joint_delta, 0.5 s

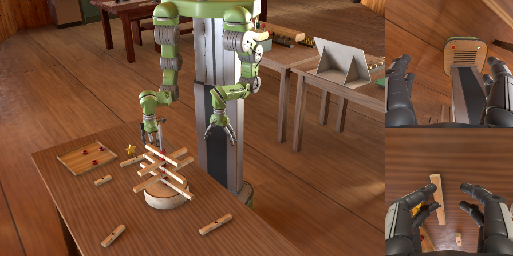R joints -12 -10 26 99 119 146 73, 429 -135 84, 5 -3 -100, 50 86 0, 39, tips 19 -28 146, 18 27 147, -18 27 146, -18 -27 147. L joints -8 -52 41 118 128 137 -133, 252 173 90, 0 0 -100, 0 -100 0, 126, tips 18 74 147, 18 -74 147, -18 -74 147, -18 74 147. Torso joints 734. Base. Camera 1846 910 1131, -76 -43 -48, -46 89 -6

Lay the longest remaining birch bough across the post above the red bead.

R570487483493544477444500t500499500i500500500m500499500r500500500 L499500500500499500500500 B500500500
